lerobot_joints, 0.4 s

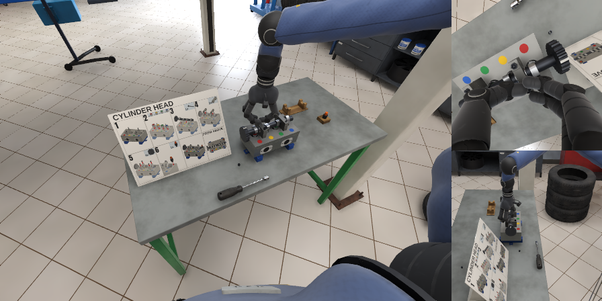R joints 108 45 -117 107 -73 8 78, 741 -294 973, 0 1 -100, 31 95 1, 0, tips 0 -9 159, 15 2 157, -15 15 161. Torso joints 728. Base. Head -12 49. Camera 133 -24 1540, 64 -13 -76, -21 -98 0
{"j1.pos": 108.3, "j2.pos": 45.3, "j3.pos": -116.5, "j4.pos": 107.4, "j5.pos": -73.3, "j6.pos": 7.9, "j7.pos": 78.3, "grip.pos": 0, "thumb_x.pos": 0.0, "thumb_y.pos": -9.4, "thumb_z.pos": 158.9, "index_x.pos": 15.2, "index_y.pos": 1.9, "index_z.pos": 157.1, "middle_x.pos": -15.2, "middle_y.pos": 15.1, "middle_z.pos": 161.4, "t1.pos": 727.8, "forward.pos": 0.0, "left.pos": 0.0, "turn_left.pos": 0.0, "pan.pos": -12.0, "tilt.pos": 49.0}

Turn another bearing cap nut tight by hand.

{"j1.pos": 108.1, "j2.pos": 45.1, "j3.pos": -116.3, "j4.pos": 107.3, "j5.pos": -73.7, "j6.pos": 7.7, "j7.pos": 80.9, "grip.pos": 0, "thumb_x.pos": 0.0, "thumb_y.pos": 5.4, "thumb_z.pos": 148.8, "index_x.pos": 15.2, "index_y.pos": -2.5, "index_z.pos": 154.3, "middle_x.pos": -15.2, "middle_y.pos": -1.5, "middle_z.pos": 152.5, "t1.pos": 727.7, "forward.pos": -0.1, "left.pos": 0.0, "turn_left.pos": 0.0, "pan.pos": -11.9, "tilt.pos": 49.0}
